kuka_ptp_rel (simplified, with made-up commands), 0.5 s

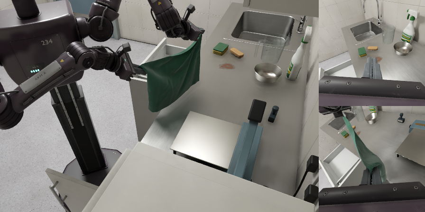R joints 77 -15 -79 100 -51 -17 -73, 204 354 1182, -15 79 -59, 97 1 -24, 2. L joints 28 147 -63 133 -79 -32 22, 64 676 1222, -36 83 -42, 93 29 -23, 0. Torso joints 832. Camera 1027 155 1788, -69 22 -69, 34 94 -4

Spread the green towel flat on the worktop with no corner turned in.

R: PTP_REL {A1 -3.86, A2 -3.25, A3 -8.26, A4 -2.44, A5 7.69, A6 -2.62, A7 -6.72}
R: GRIP(0.2)
L: PTP_REL {A1 -14.90, A2 -1.99, A3 -12.08, A4 -2.20, A5 4.91, A6 6.65, A7 12.61}
L: GRIP(0.1)
